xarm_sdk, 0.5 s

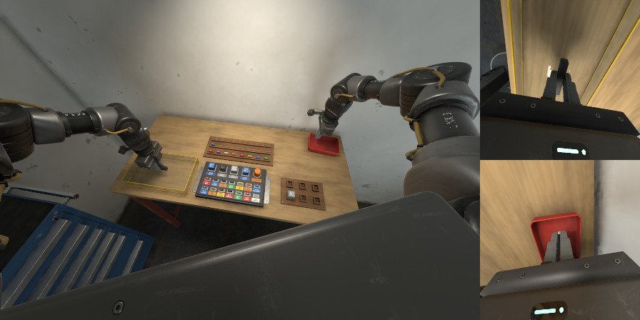R 573 -548 45, 8 -5 -100, 91 -39 10, 4. L 583 249 35, 0 0 -100, 92 -39 0, 13. Base. Head -14 56. Camera 120 -18 660, 54 -14 -83, -24 -97 0
right.set_servo_cartesian([573.0, -547.7, 44.8, 174.4, 1.0, 66.7])
right.set_gripper_position(31)
left.set_servo_cartesian([583.5, 248.9, 35.0, -180.0, -0.1, 66.8])
left.set_gripper_position(103)
base.move(0.0, 0.0, 0.0)
head.move(-14.0, 55.9)

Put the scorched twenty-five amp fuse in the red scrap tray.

right.set_servo_cartesian([575.9, -552.2, 43.5, 174.1, 1.1, 66.7])
right.set_gripper_position(4)
left.set_servo_cartesian([582.9, 249.2, 36.2, -180.0, 0.0, 66.8])
left.set_gripper_position(0)
base.move(0.3, 0.0, 0.0)
